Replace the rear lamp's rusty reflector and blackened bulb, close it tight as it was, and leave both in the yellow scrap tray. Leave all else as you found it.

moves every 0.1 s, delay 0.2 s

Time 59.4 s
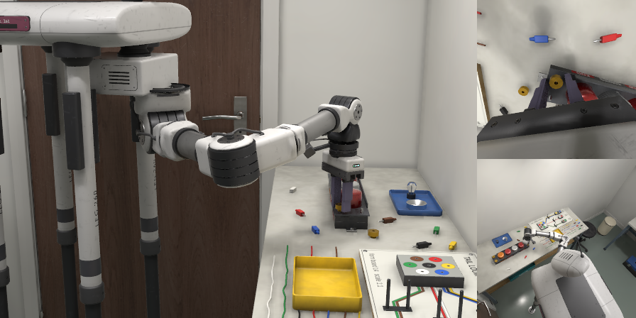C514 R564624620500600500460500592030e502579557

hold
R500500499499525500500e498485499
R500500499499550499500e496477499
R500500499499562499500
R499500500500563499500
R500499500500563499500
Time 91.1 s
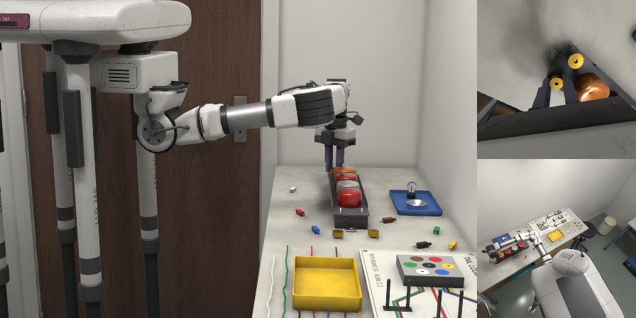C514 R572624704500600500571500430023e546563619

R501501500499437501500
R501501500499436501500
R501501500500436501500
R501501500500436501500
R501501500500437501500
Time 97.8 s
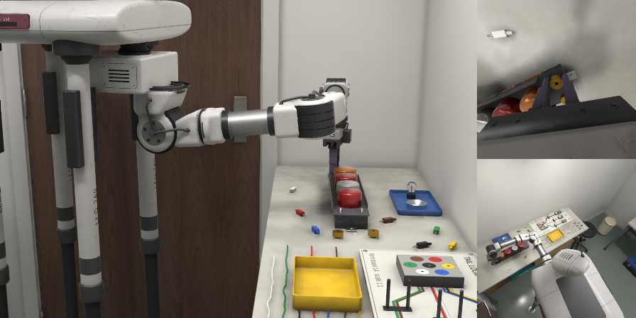C514 R572623704500600500521500598023e547569618

R501500501500437501500
R501500501500441501500
R501500501500462500500
R501500500500484499500
hold
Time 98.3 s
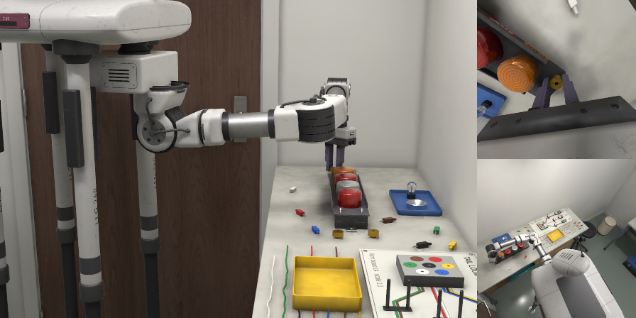C514 R572623703499600500424499565023e547572619

hold
R501495501
R500490501501503500500
R496487502500517500500
R492488502500534499500
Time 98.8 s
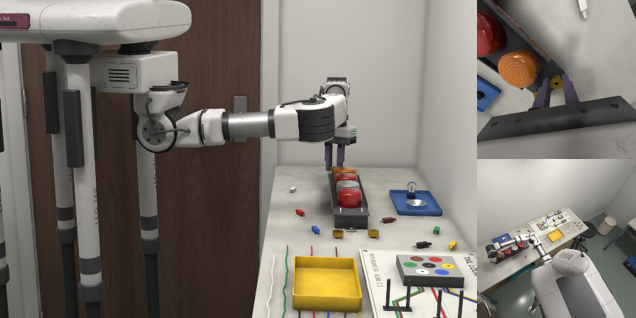C514 R572622704500600500420500561023e547572619

R490492503500547499500
R490496503500554499500e500497501
R490499503500557500500e500497502
R490500503501558500500
R489500503501558499500
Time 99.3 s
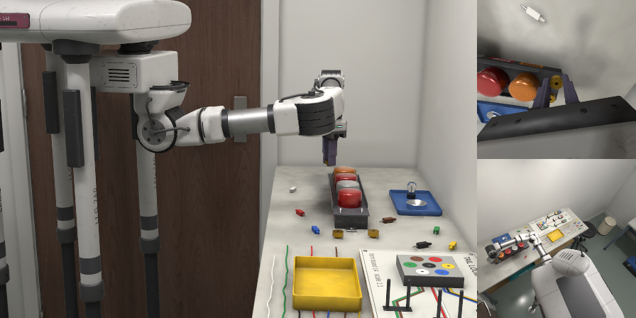C514 R568618705500600500479500598023e547568619

R487500504500558499500
R488500504500557500500
R488501504501557500500
R490503503501558499500
R491505502500557499500
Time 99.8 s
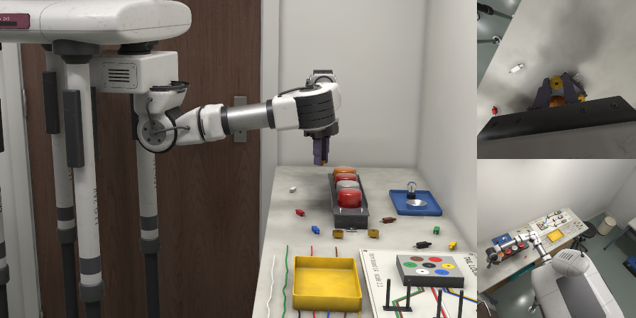C514 R562618707500600500572500569023e546564619

R490509503500549499500
R489516503500540500500
R492526502500530500500
R497533501500521500500
R500529500501512500500
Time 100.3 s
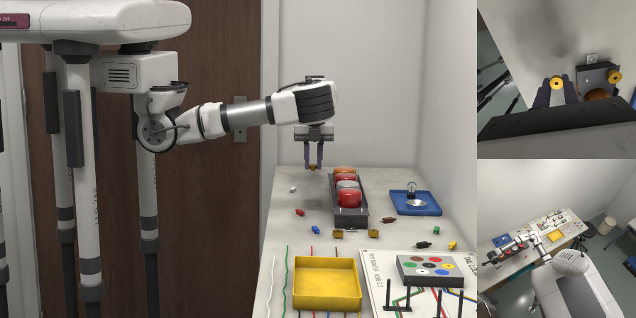C514 R557624708500600500600500490023e546561620

R500519500
R500509499500501499500
hold
hold
R500500500
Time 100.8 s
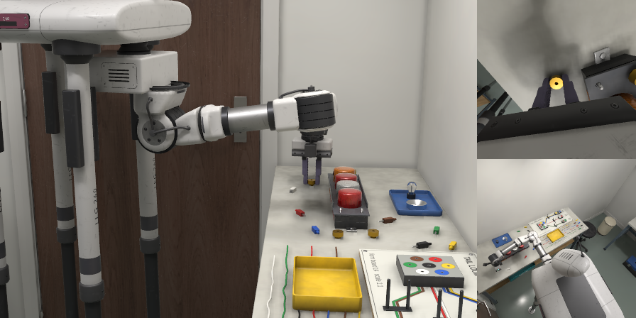C514 R556634708501600500597499475023e547566620

hold
hold
hold
R500500500500500500513
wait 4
R500488500500504500500
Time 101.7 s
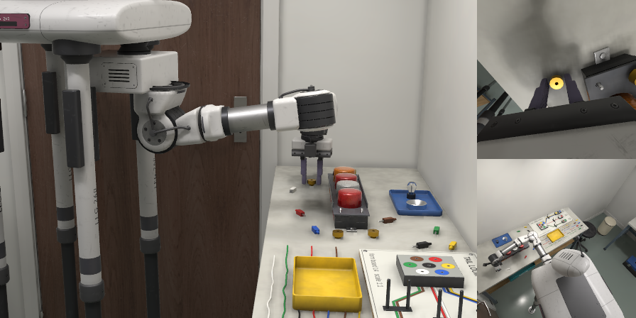C514 R556634708500600500597500475036e547566621

R500473500500508500500
R500461500500511500500
R501457500500512500500
R507464499500516500500
R514475497500521500500
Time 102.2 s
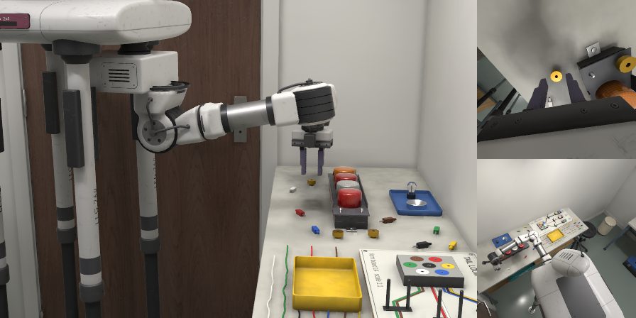C514 R556625708500600500594500466036e546561620

R517486496500532500500
R516493497500544500500
R516497497500551500500
R516498497500553499500
R519499496500554499500
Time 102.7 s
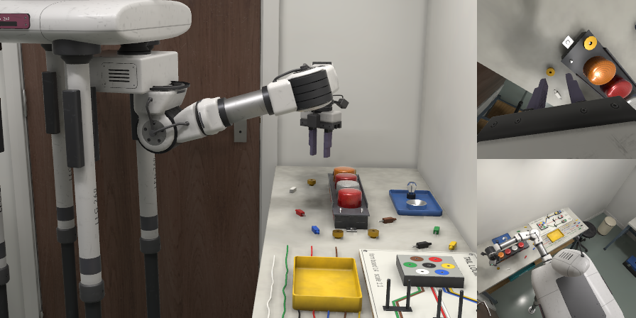C514 R562613707500600500567500426036e544553620

R519499496500553499500
R520501495500553499500e502505501
R519502496500553499500e503509500
R518503496500554499500
R517502496500553499500
